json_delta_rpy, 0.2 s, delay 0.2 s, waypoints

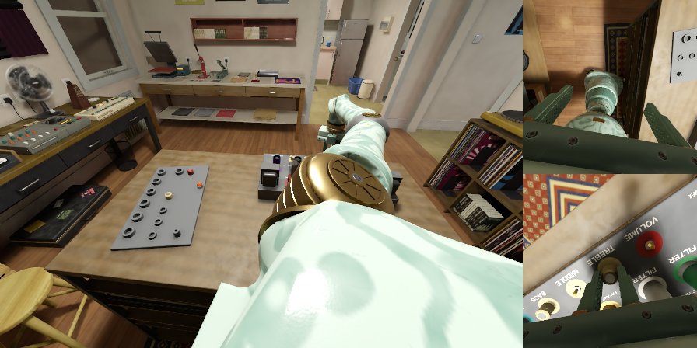R 16 -818 93, -1 -1 -100, -99 16 0, 23. L 409 13 376, 0 0 -100, 0 -100 0, 110. Base. Head -72 39. Camera 74 -73 545, 24 -74 -62, -95 -31 0

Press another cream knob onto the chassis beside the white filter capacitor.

{"right": {"position": {"x": 0.1, "y": -0.1, "z": -1.8}, "rotation": {"roll": 0.1, "pitch": -0.3, "yaw": 0.1}, "grip": 0.00}, "left": {"position": {"x": -0.9, "y": -0.3, "z": 0.5}, "rotation": {"roll": 0.2, "pitch": 0.2, "yaw": 0.0}}, "base": {"forward": 0.1, "left": 0.0, "turn_left": 0.0}}
